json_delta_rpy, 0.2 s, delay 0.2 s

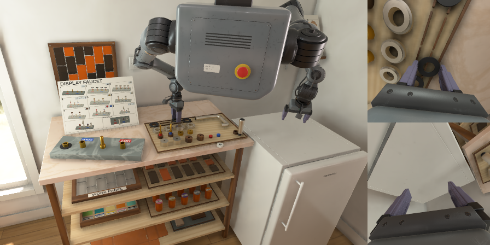R 389 -359 188, 47 0 -88, 0 100 0, 94. L 498 295 27, -7 -4 -100, 73 68 -8, 53. Base. Camera -861 -42 766, 86 18 -48, 23 -97 4

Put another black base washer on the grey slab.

{"left": {"position": {"x": -19.6, "y": 16.1, "z": 33.1}, "rotation": {"roll": 0.1, "pitch": -0.2, "yaw": 0.4}, "grip": 0.46}}
